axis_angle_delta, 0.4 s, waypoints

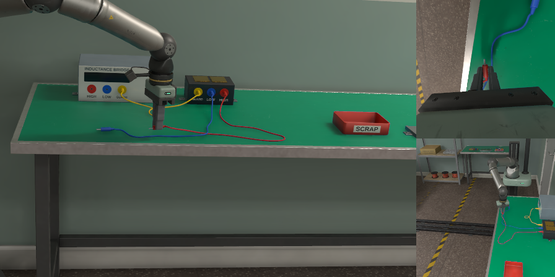R 649 -63 43, -2 -1 -100, -32 95 0, 10. Base. Camera 511 -1925 666, 14 93 -33, 99 -13 7

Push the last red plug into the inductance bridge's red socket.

position: -4.6 7.0 3.1; rotation: 0.04 -0.01 -1.00 26.2; gripper: 0.0
base: 0.0 0.0 0.0
